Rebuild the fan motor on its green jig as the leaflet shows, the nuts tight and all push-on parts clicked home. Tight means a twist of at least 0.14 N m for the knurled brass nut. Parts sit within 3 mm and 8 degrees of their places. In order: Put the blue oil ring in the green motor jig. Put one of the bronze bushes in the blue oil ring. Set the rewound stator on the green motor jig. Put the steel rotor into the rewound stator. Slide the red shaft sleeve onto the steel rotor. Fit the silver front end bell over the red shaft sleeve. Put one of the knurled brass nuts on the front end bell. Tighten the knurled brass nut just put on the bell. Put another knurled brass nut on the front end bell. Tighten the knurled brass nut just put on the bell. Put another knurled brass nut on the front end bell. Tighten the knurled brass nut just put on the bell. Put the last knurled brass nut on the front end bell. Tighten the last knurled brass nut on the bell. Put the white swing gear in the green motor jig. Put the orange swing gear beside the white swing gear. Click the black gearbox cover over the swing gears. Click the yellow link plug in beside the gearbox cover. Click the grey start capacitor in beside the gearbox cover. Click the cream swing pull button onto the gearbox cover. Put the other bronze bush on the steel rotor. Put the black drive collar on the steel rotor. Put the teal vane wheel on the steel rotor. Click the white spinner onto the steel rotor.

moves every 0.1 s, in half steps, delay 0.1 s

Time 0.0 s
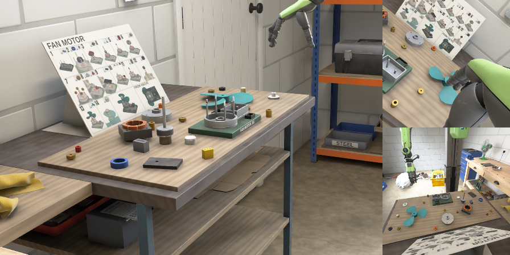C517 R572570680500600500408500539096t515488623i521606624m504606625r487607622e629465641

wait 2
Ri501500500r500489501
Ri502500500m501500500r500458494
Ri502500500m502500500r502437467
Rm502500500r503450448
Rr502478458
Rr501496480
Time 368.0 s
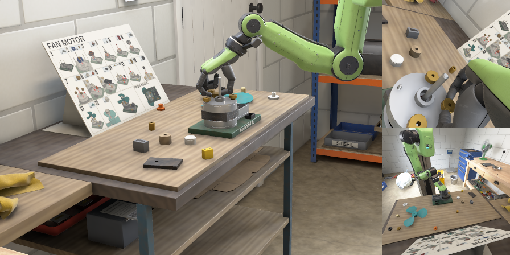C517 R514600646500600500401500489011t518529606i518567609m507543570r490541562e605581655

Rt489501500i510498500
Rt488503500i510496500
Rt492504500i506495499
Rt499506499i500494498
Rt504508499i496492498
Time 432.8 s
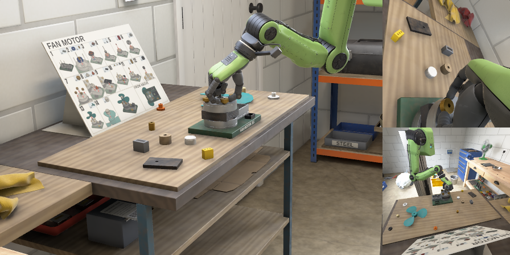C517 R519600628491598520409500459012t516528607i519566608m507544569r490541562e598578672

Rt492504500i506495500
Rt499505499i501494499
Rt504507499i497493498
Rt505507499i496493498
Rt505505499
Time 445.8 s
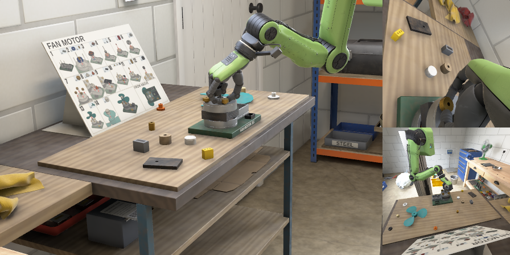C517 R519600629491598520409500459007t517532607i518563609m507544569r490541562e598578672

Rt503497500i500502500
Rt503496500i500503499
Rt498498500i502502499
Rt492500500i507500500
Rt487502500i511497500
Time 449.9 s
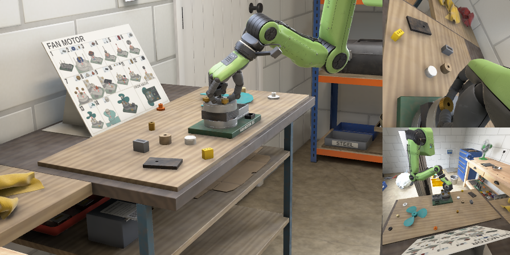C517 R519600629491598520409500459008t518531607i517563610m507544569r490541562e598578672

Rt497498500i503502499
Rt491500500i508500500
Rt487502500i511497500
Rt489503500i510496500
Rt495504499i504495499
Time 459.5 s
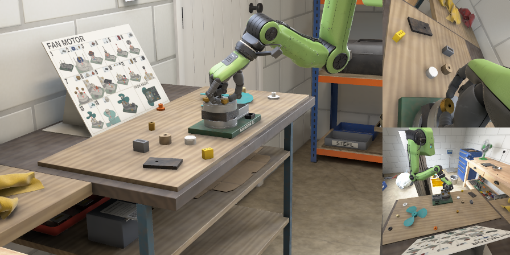C517 R519600628491598520409500458012t514528606i521567608m507544568r490540560e599578672

Rt492504500i508495500r500500502
Rt498505499i502494499m500500501
Rt504507499i497492498m500500501
Rt506508498i495492497r500500501
Rt506506499m500500501
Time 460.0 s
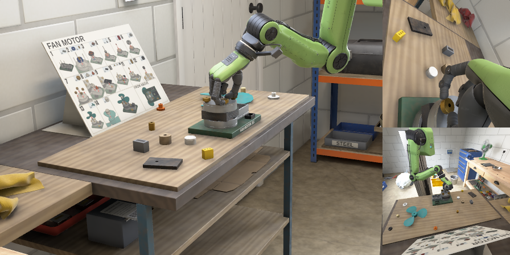C517 R519600628491598520409500458002t506534606i529558607m507544570r490540563e599578672

Rt506505498i496496498
Rt506505498
Rt507504498i495496498m500500501
Rt508504497i495496497
Rt508505497i494496497
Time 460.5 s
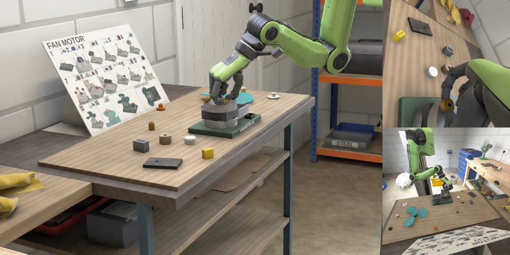C517 R519600628491597520409500458004t511533607i524561608m507544572r490540563e599578672

Rt508505497i495495497
Rt507505497r500500501
hold
Rt502498500i498500499
Rt502497500i499503499
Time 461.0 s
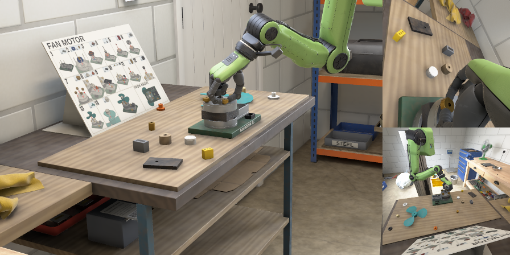C517 R519600628491598520409500458007t518532606i518564609m507544572r490540564e599578672

Rt501496500i499504499
Rt498498500i503503499
Rt492500500i508500500
Rt487502500i511497500
Rt488503500i510495500
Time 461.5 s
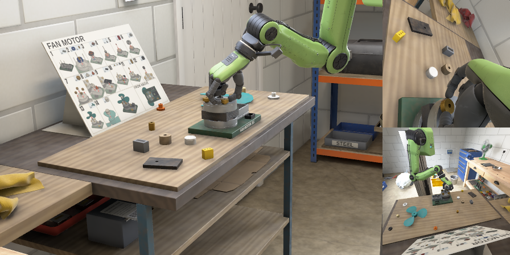C517 R519600628491598520409500458011t511529606i525566608m507544572r490540564e599578672

Rt494504500i505494500
Rt501507499i499493498
Rt505509498i495492497
Rt506507499i495493498
Rt506505498i496495498
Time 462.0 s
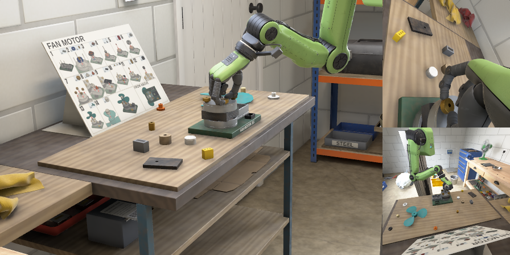C517 R519600628491598520409500458001t507535606i528559607m507544572r490540564e599578672

Rt506504498i496496498
Rt507504497i496496497
Rt508504497i495496497
Rt509504497i495496497
Rt509504497i495495497
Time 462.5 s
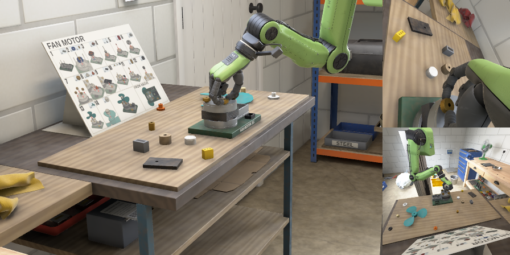C517 R519600628491598520409500458005t512534606i523563608m507544572r490540564e599578672

Ri496493496
Rt506505497i498493497
Rt503498500i498499499
Rt502497500i499502499
Rt501497500i499504499
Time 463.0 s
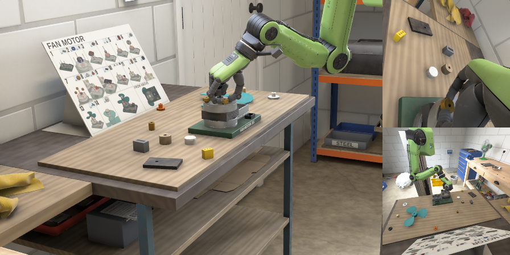C517 R519600628491598520409500458009t519530606i518564608m507544572r490540564e599578672

Rt499498499i501503499
Rt494499500i506501500
Rt488501500i510498500
Rt487502500i512496500
Rt492504500i507495500
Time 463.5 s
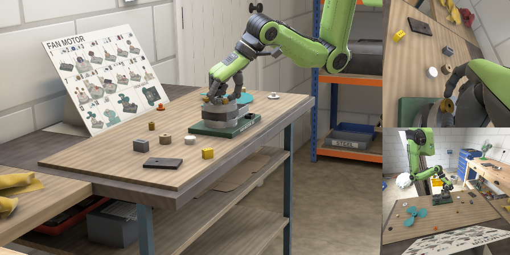C517 R519600628491598520409500458011t510529606i525566608m507544572r490540564e599578672

Rt499506500i501494499
Rt504508499i496492498
Rt506509498i495492497
Rt506506498
Ri496496498
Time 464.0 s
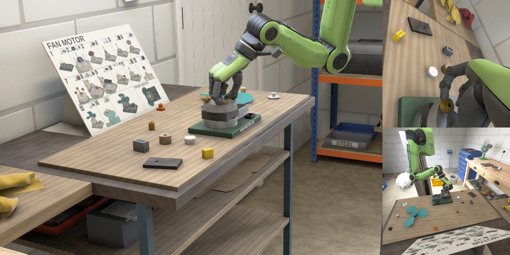C517 R519600628491598520409500458001t507535606i528559607m507544572r490540564e599578672

Rt507504498
Rt507504498i495496498
Rt508504497i495496497
Rt509504497i495495497
Rt508505497i495494496
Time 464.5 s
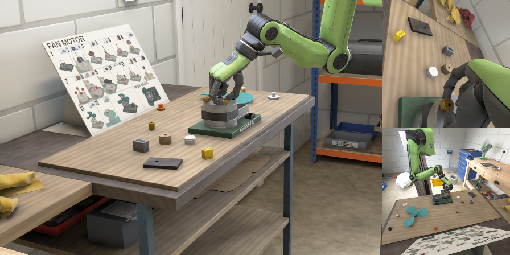C517 R519600628491598520409500458005t513533607i522563609m507544572r490540564e599578672

Rt507505497
Rt506505497i499493496
Rt503498500i499501499
Rt503496500i500504499
Rt501496500
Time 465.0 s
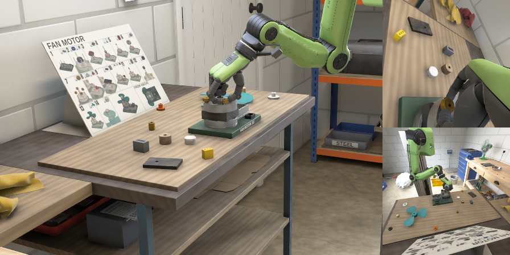C517 R519600628491598520409500458009t519530606i518565608m507544572r490540564e599578672

Rt496498500i504502500
Rt490500500i508499500
Rt487503500i512496500
Rt490504500i509495500
Rt495505500i503494499
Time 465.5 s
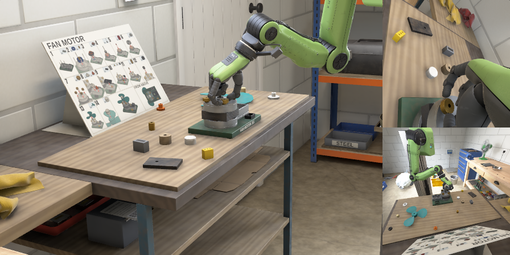C517 R519600628491598520409500458008t506530606i530564608m507544572r490540564e599578672

Rt502507499i498493498
Rt505509498i495492497
Rt507506498
Ri496495498
R498500500t506504498i496496498
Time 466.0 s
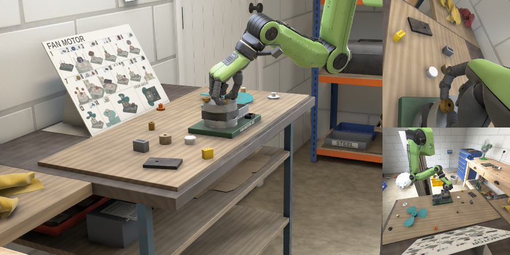C517 R519600628491598520409500458002t508535606i528559607m507544572r490540564e599578672

Rt507504498i495496497
Rt508504497i495496497
Rt508504497i494495497
Rt508504497i495494497
Rt507505497i496494496
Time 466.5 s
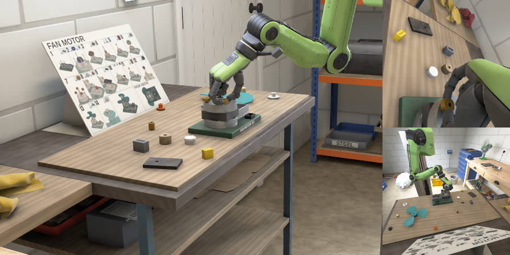C517 R519600628491597520409500458005t514533607i522563609m507544572r490540564e599578672

Ri498493496
Rt502498500i498500499
Rt503497500i499503499
Rt502497500i499504499
Rt498498499i501503499
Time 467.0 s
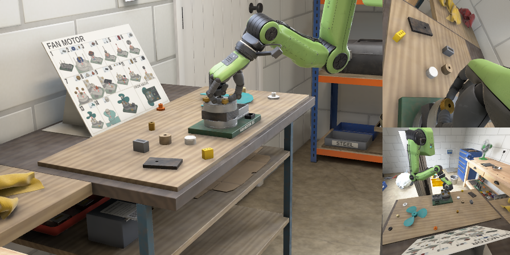C517 R519600628491597520409500458011t519529606i518566608m507544572r490540564e599578672

Rt492499500i506501500
Rt488501500i511498500
Rt488503500i512496500
Rt493504500i506494500
Rt500506499i500493499
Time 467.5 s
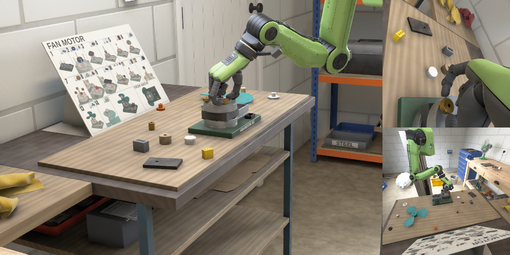C517 R519600628491597520409500458008t505531606i530563608m507544572r490540564e599578672

Rt505509499i496491498
Rt506509498i495492497
Rt505506499i496495498
Rt505505498
Rt506504498
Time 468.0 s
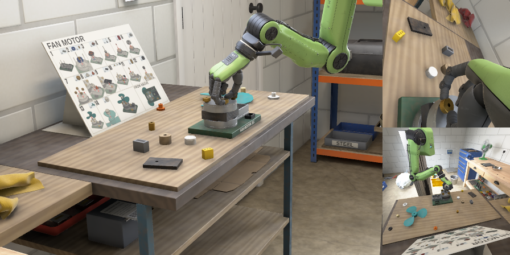C517 R519600628491597520409500458001t507535607i528559608m507544572r490540564e599578672

hold
Ri496496497
Rt506504498
hold
Rt506504498i497495497
hold
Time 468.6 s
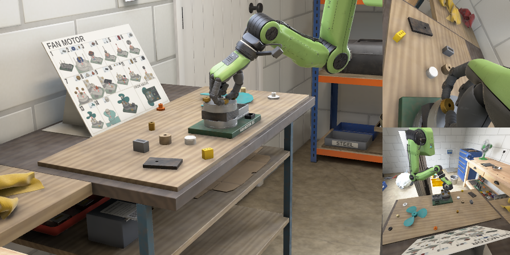C517 R519600628491597520409500458003t509534606i525561608m507544572r490540564e599578672

R496500499500500500500t503502498i499497497
R498500500t501498499i501501498
Rt499496500i502504499
Rt500496501i500504500
Rt503497500i497504500
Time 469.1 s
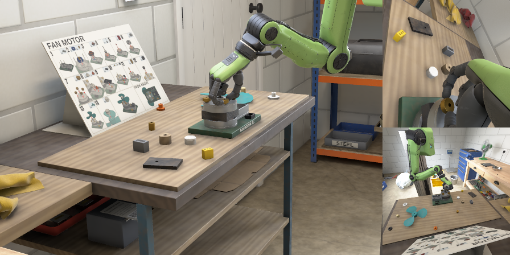C517 R519600628491597520409500458009t509530606i526565607m507544572r490540564e599578672

Rt506498500i494503500
Rt507498500i493502500
Rt499500500i501500500
Rt501499500i499500500m500500501r500500501
Rt502498500i498500500m499500502r500500502
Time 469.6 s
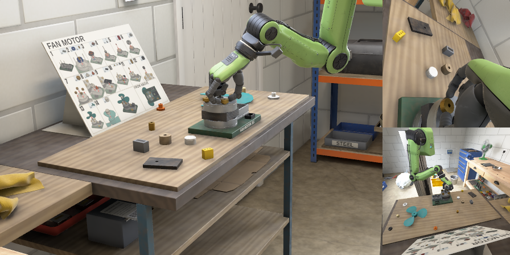C517 R519600628491597520409500458012t514528606i522567608m507544572r490540564e599578672

R500500500
Rt502505500i498495500
Rt501505500
Ri500495500
Rt500498500i500499500
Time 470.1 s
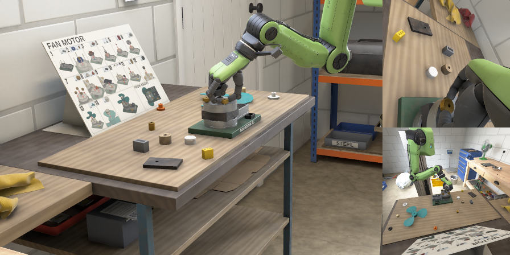C517 R519600628491597520409500458010t517529606i518564608m506544574r490540566e599578672

Rt500500499i500498499r500500499
Rt500503498i501495497m501500497r500500497
hold
Rt501505499i501494498m500500497r500500497
Rm500500497r500500497
Rm500500497
Rm500500497r500500497
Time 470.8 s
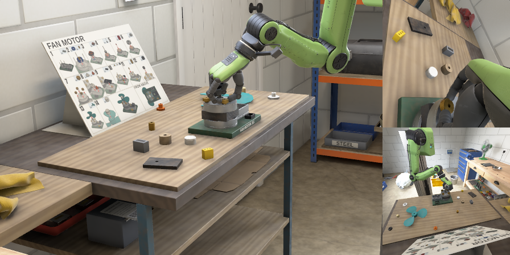C517 R519600628491597520409500458008t518530606i518563607m506544569r490540561e599578672

Rm500500497
Rt500504498m500500497r500501497
hold
Rm500500497r500501498
hold
hold
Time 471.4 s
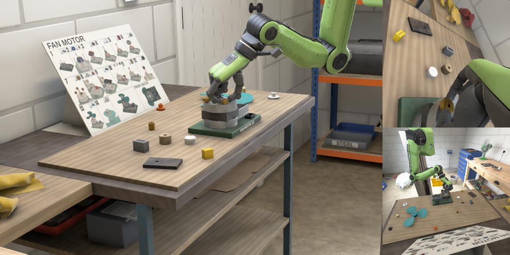C517 R519600628491597520409500458008t518531606i518563608m506544564r490542557e599578672

Rm500501499r500501499
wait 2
Ri500498499m500499502r500499501
Rt500498500i500504500r500499503
Rt499497500i501505500m500499503
Rt495498500i505503500m500500503r500500503
Rt490500500i509499500
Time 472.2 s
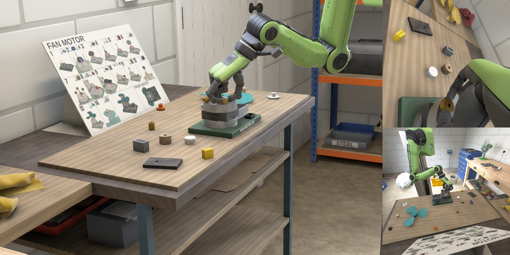C517 R519600628491597520409500458012t517529606i518567608m506544565r490541559e599578672

Rt488502500i511496500m500500502r500499502
Rt492503500i508495500
Rt498505500i502494499m500500501
Rt504508499i497492498m500500501r500500501
Rt506509498i495492497
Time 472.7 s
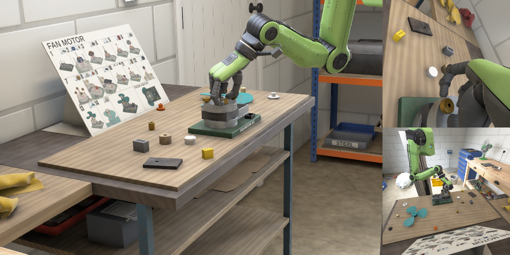C517 R519600628491597520409500458005t505533606i530561607m506544568r490541561e599578672

Rt506506498i496494498m500500501r500500501
hold
Rt506504498i495496497m500500501
Rt507504498
Rt508504498i494496497
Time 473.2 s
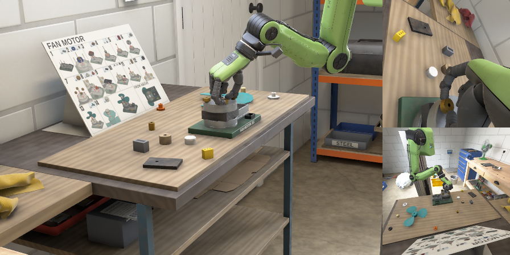C517 R519600628491597520409500458002t509534606i526560608m506544569r490541562e599578672

Rt509504498i495495497r500500501
Rt508504497i495495496
Rt507505497
Rt507505497i498493497
Rt504498499i498500499
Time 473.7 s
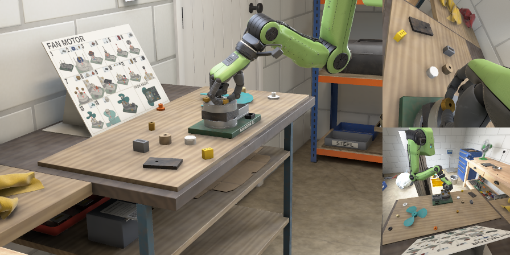C517 R519600628491597520409501458006t515533606i520563608m506544569r490541563e599578672

Rt504497499i498504499
Rt502497500
Rt497498500i502503500
Rt491500500i508500500
Rt487502500i512497500
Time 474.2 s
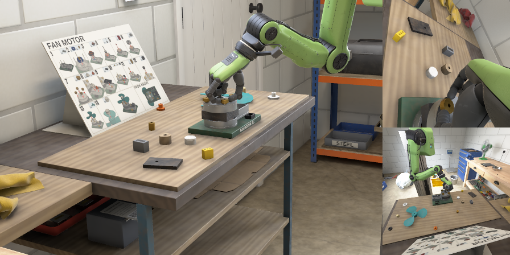C517 R519600628491597520409500458012t518529606i519567608m506544569r490541563e599578672

Rt488503500i511496500
Rt494504500i504494499
Rt501506499i498493498
Rt505508498i495491497
Rt507507499i496493498
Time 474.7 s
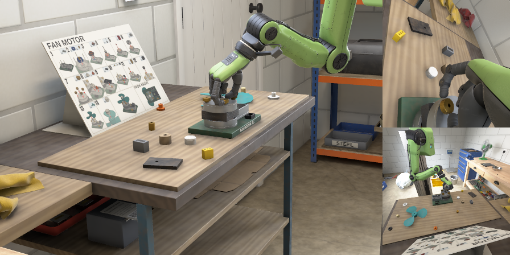C517 R519600628491597520409500458003t506534606i529560607m506544569r490541563e599578672

Rt506505499
Ri495495497
Rt507504498
Rt508504497i494495497
Rt510504497i494495497
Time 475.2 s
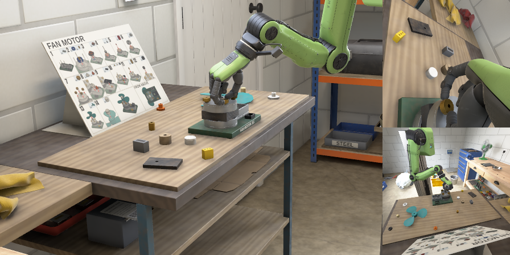C517 R519600628491597520409500458003t507534606i527561608m506544569r490541563e599578672

Rt511504497i494495497
Rt511504497i495493496
Rt511505497
Rt508504498i500493497
Rt508502498i501497498
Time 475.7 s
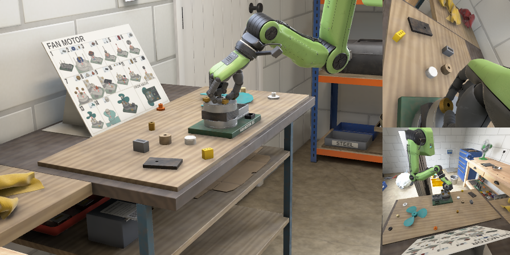C517 R519600629491597520409500458006t512533606i518563608m506544569r490541563e599578672

Rt508498499i500502499
Rt507496500i499505500
R498500500
Rt500498500
hold
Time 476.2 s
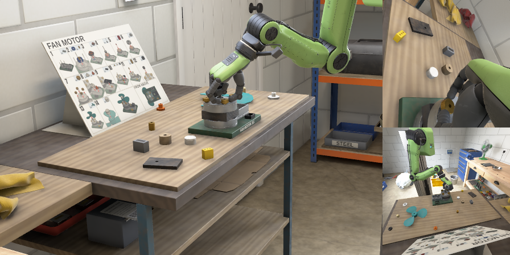C517 R519600628491597520409500458012t519529606i517567608m506544569r490541563e599578672

Rt499500500i501500499
Ri500500499
Rt499498501m500500504r500500502
Rt499498500m500500505r500500503
hold
R500478500500502500500
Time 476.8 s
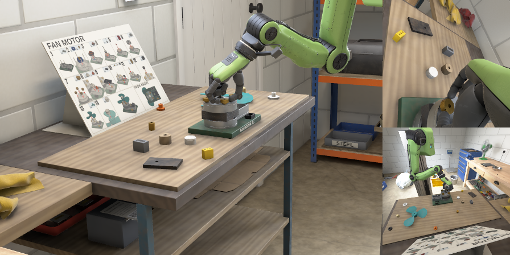C517 R519600628491597520409500458014t518527606i517568607m506543573r490540565e599578672

R500450500500506500500
R500426500500510500500
R498416502500512500500
R498416502500510500500
R500426500500508498500
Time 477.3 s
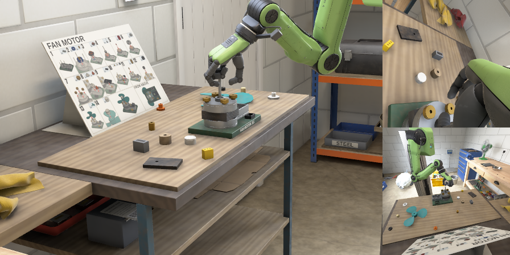C517 R519584628492597521407500464014t518526606i517568607m506544574r490541566e588577669

R500450500500506498500
hold
hold
hold
R500500500
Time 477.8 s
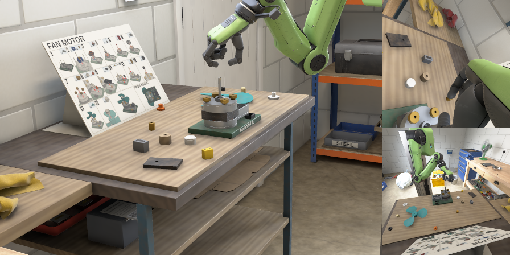C517 R519576628493598521405500468014t518526606i517568607m506544574r490541566e582577666

Rt500499503i500502504m500500502
Rt500492511i500511513m499502516
Rt500478517i500525517m498515536
Rt500469514i503529512m499547546
Rt500470506i505521504m501558533
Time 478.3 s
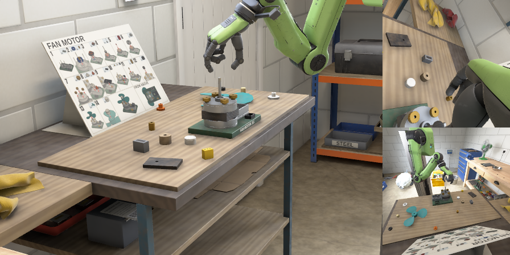C517 R519576628493597521405500468056t518505623i517593625m504560612r490541566e582577666

Rt498483500i506509500m502540513
Rt497493499i504506499m501522501
hold
Rt499502500i501499500m500499499
R500494510498510500500t500511501i500486501m500489499
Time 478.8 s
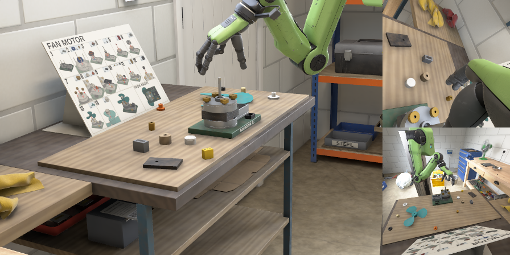C517 R519576628493597521405500468096t515489623i523605625m506604626r490541566e582577666

R499488522496522499500t500514501i500486501m500489500
R497488534494530499500t500514500i500488500m500487500
R498494538494534499500t500512500i500489500m500488500
R500500542494534501500t500514500i500489500m500488500
R499500546493534505500t500514500i500489500m500488500
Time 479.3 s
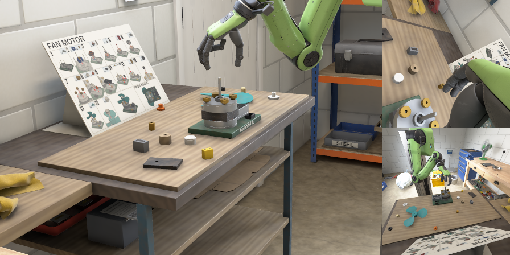C517 R519574635498598518400500490063t515508624i523585626m506586625r490541566e579574672

R498502552495534507500t500512500i500488500m500488500
R497502556497534508500t500510500i500488500m500488500
R497502556499534508500t500500499i500499500m500499500
R498502554497534510500t500498500i500498500m500499500
R499502546495532509500t500502500i500498500m500497500
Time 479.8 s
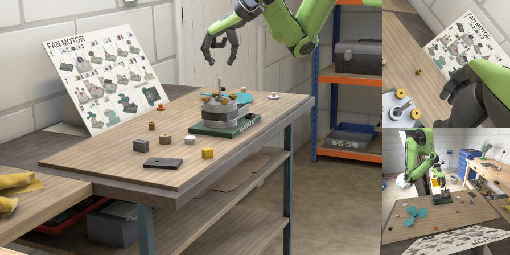C517 R518575650496599514403492525037t515520624i523572626m506573625r490541566e580565691

R500504538493532509500t500503501
R501512533491532507500t500504500
R499522530491534505500i500498500
R499534522490532500500i500499500
R498544514488532496500t500501500
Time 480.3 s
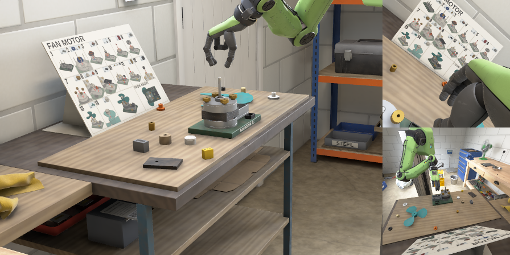C517 R518578658494599509414490550029t515524624i523568626m506568625r490541566e581561698

R499546506489526494500
R498544502491518493500
R500530500495510495500
R500512500498504498500
hold
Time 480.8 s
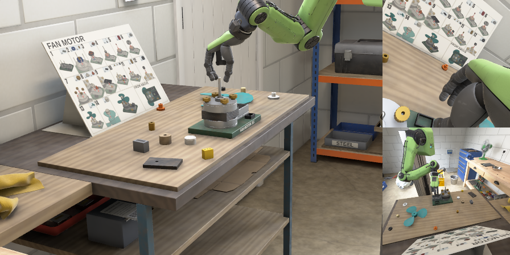C517 R518588659499600502424498565028t515525624i523568626m506568625r490541566e584564695

hold
hold
B500500496
B500500486
B500500472
B500500458
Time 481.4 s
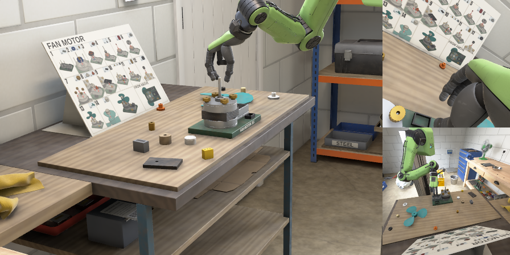C517 R519588662499600502426498567028t515525624i523568626m506568625r490541566e585564696

R502500502 B500500447
B500500438
B500500431
B500500425
B500500423
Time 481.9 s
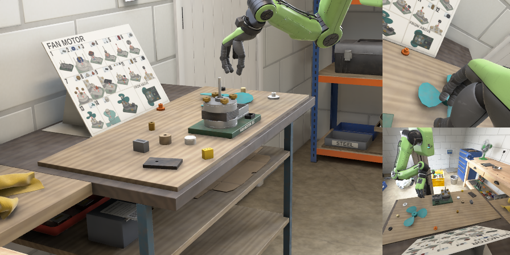C517 R533588690500600502444498583028t515525624i523568626m506568625r490541566e607564707

R502500500 B500500422
B500500425
B500500430
B500500437
B500500446
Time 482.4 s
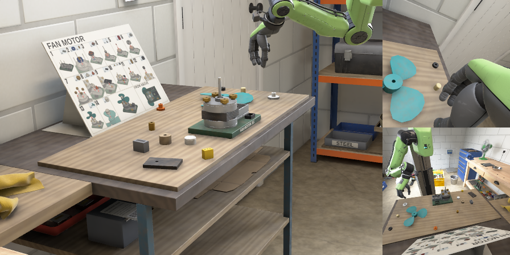C517 R557589715500600502468498595028t515525624i523568626m506568625r490541566e632564713

B500500457
R498500500 B500500469
B500500483
R496498497
hold
